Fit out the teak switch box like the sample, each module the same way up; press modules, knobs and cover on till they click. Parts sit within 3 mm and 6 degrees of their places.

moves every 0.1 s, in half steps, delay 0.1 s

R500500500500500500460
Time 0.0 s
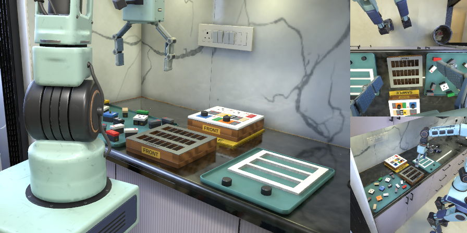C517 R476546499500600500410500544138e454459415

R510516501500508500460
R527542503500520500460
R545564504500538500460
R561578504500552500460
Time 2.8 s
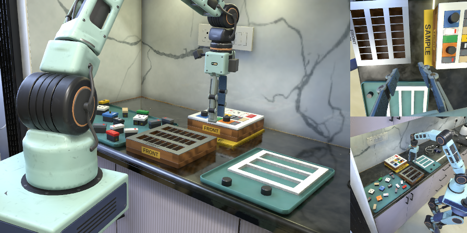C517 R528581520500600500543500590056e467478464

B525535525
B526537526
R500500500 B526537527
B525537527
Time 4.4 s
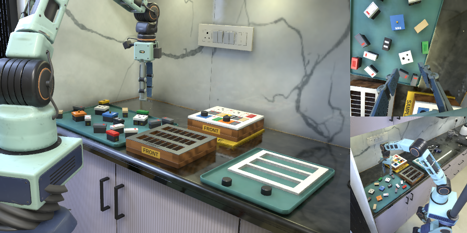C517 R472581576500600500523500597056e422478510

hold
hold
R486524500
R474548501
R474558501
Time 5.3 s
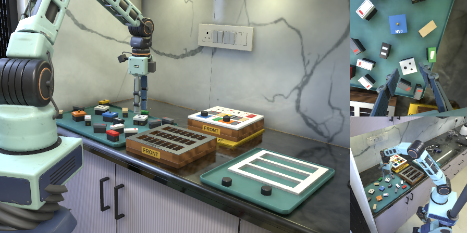C517 R467594576500600500523500597056e421481514

R500520500
R498510500
hold
R500500500
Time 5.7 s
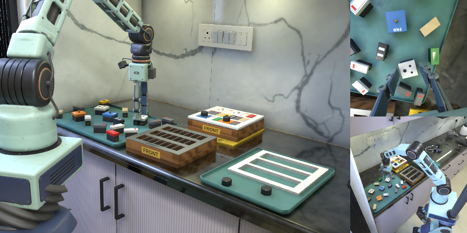C517 R467599576500600500523500597056e422483516

hold
R500500500500500500480
hold
hold
hold
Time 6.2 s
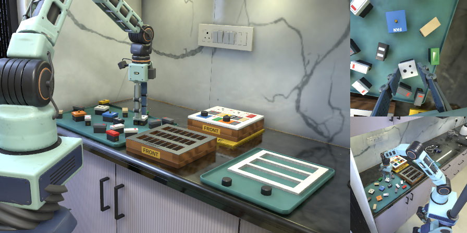C517 R467599576500600500523500597044e422483516

hold
hold
R500494500
R500468500500498500490
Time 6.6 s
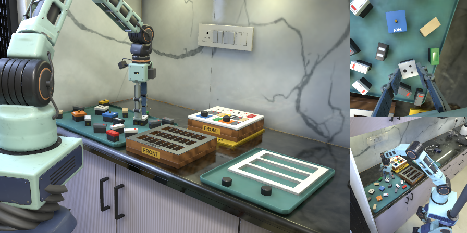C517 R467599576500600500523500597043e422483516

R502438498500492500500
R512428484500460500500
R522438469500426500500
R529458458500412500500
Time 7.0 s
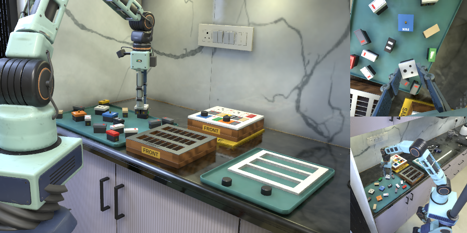C517 R469587574500600500502500600043e422478510

R532474453500410500500
R532486453498408500500
R530492454498410500500
R531496456500408500500
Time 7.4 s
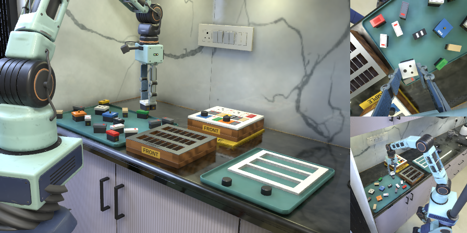C517 R475581564500600500439500579043e428473501

R531496456500408500500
R531498456498410498500
R531500456498408498500
R531500456500408500500
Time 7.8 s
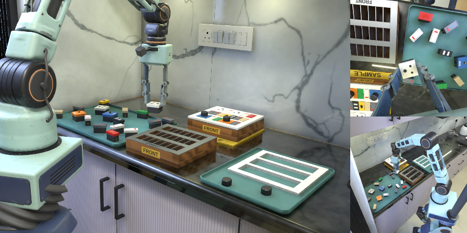C517 R482581554500600500402500522043e433470494

R532500453500408500500
R534500451500408500500
R536500449498410500500
R539500444498416500500
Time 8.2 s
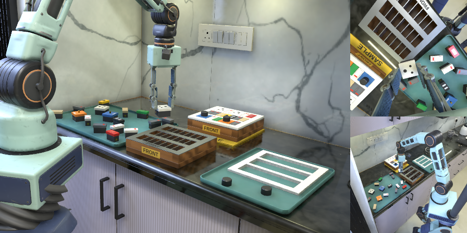C517 R489581544500600500411500455043e437468487

R535500447500426500500
R522500467500456500500
hold
hold
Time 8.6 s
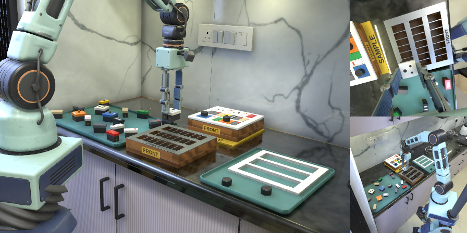C517 R495581535500600500438500421043e440467482

R498500502500500500500
hold
hold
R498510500
R496522501
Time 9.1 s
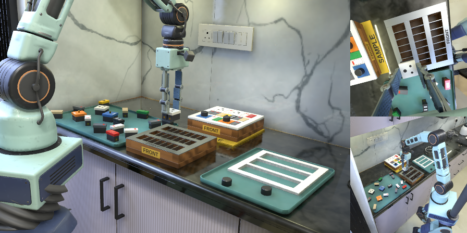C517 R495581535500600500438499421043e440467482

R496528503500498500500
R498526502
R500522502
R500520500
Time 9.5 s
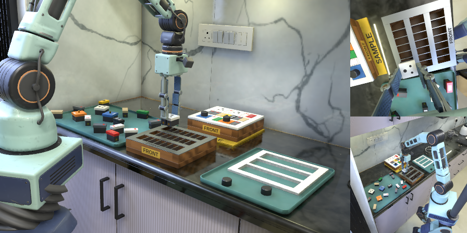C517 R494586535499600499439499421043e442468484

R500518500
R500516500
R500516500
R500516500
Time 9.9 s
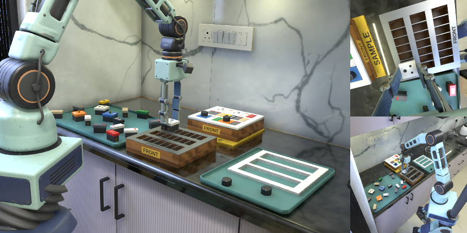C517 R494590536499600499439499421043e443469485

R500510500
hold
hold
R500520500
R500530500
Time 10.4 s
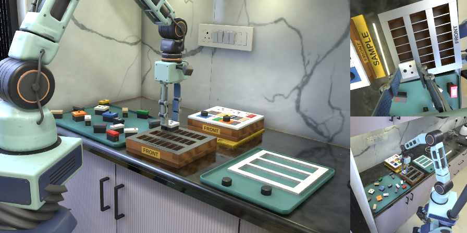C517 R494591535500600500439500421043e443470486

R500536502
R500538500
R500542502
R500536500
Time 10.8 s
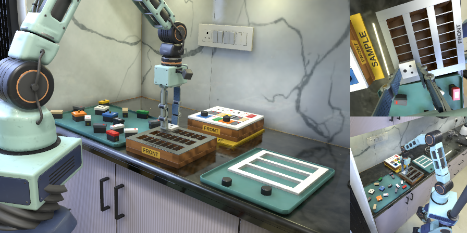C517 R494595535500600500439500421043e445471487

R500530502
R500522500
R500514500
R500506500
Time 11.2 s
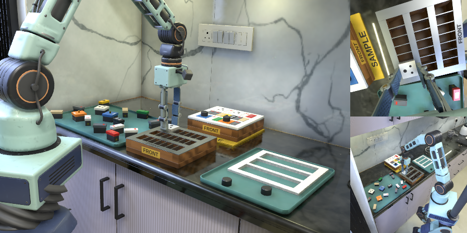C517 R494595535500600500439500421043e445471487

R500504500
hold
hold
R500504502498500500513
hold
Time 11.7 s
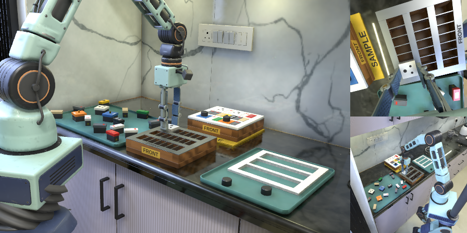C517 R494594535500600500439500421043e444471487

hold
R500502500500500500500
R500500498
hold
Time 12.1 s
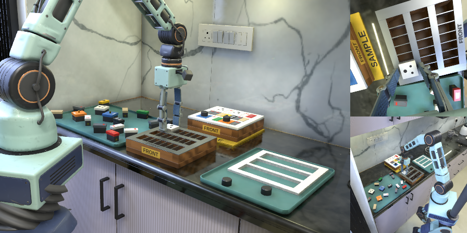C517 R494595536500600499439499421056e445471487

R498482500500504500500
R492450503500512500500
R467434508500528500500
R428442518500550500500
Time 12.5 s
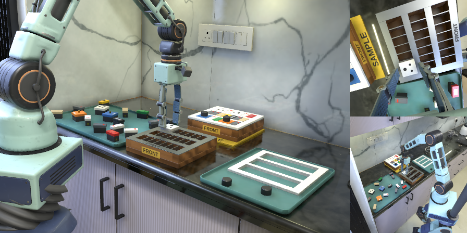C517 R494590536500600499436499423056e442469485

R400462523500564500500
R390480524500570500500
R400494521500562502500
R412500520500548502500
